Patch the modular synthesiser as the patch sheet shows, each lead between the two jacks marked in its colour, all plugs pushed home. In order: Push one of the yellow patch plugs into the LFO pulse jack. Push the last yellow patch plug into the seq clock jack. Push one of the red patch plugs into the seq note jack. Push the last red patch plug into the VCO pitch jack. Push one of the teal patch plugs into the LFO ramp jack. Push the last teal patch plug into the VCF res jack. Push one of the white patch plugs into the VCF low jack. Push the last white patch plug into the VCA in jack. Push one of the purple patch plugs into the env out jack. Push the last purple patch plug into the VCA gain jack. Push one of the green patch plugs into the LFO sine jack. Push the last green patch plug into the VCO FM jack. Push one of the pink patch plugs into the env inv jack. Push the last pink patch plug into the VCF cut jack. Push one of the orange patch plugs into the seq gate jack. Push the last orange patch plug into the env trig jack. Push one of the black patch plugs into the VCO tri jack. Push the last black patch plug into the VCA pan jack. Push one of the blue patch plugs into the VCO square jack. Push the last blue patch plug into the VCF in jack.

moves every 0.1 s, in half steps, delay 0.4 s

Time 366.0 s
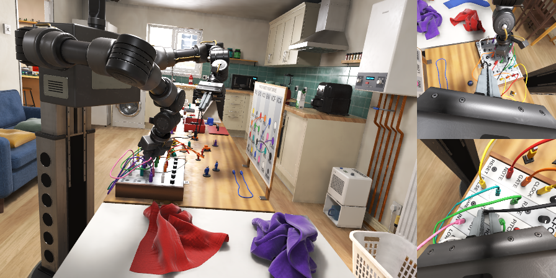C513 R450589503464586535569500572012e453498428 L496537527472571435408500540002e504475634

R500498500
hold
hold
R500498500500500500510
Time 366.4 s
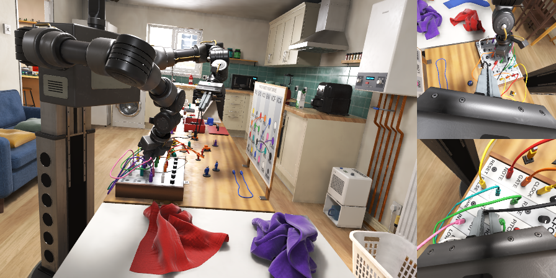C513 R450589503464586535569500572012e453498428 L496537527472571435408500540002e504475634

R500498500500500500507
hold
hold
R500498497
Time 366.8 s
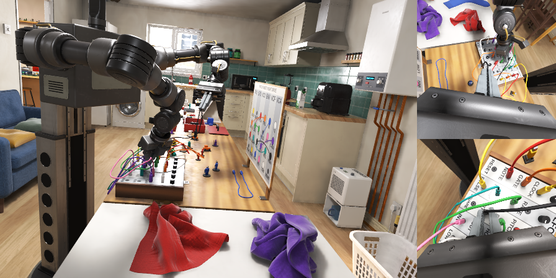C513 R450589503464587535569500572012e453498428 L496537527472571435408500540002e504475634

R507486492
R513468488
R519448483
R521434479
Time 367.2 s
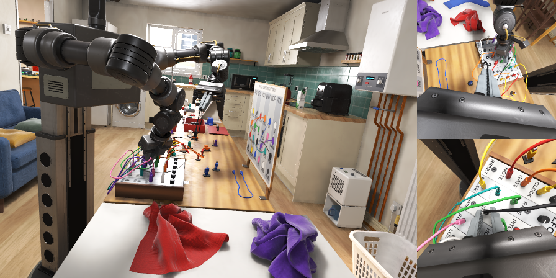C513 R450589503464587535569500572019e453498428 L496537527472571435408500540002e504475634

R525418476
R531408479500506500500e482426483
R553416490500528500500
R574434504500554500513
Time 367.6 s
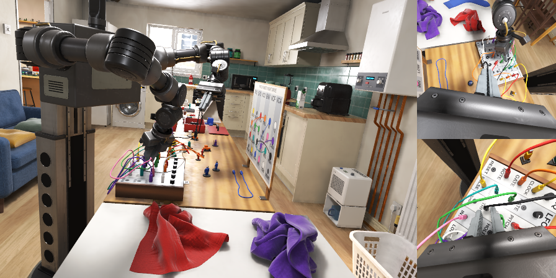C513 R452582500464587535569500572019e452491426 L496537527472571435408500540002e504475634

R588458516501572502500
R594474521501580502525
R593484523500582500500
R587488522500580500513
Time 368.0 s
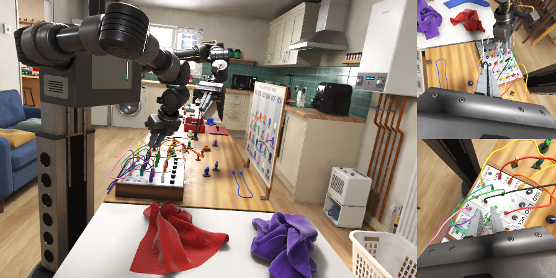C513 R460566497469587538577499564019e448481421 L496537528472571435408500540002e504475634

R575488519500570500500e502508499
R562490516500558500513
R547492509499542498500
R533496507502530499500
